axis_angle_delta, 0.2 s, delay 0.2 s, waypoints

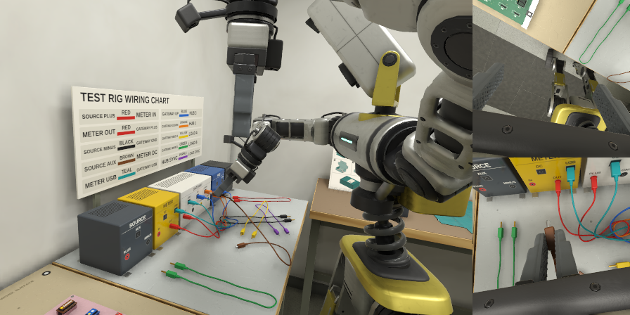R 413 -130 192, 60 -7 -80, -12 -99 0, 11. L 343 242 423, 0 0 -100, 0 -100 0, 110. Base. Camera 329 635 453, 5 -98 -20, -100 -7 6

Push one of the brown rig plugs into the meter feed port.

right position: 6.8 1.1 -8.3; rotation: 0.09 0.32 -0.94 9.4; gripper: 0.0
left position: 0.1 0.0 0.0; rotation: -0.56 0.83 0.01 0.1
base: 0.0 0.0 0.0
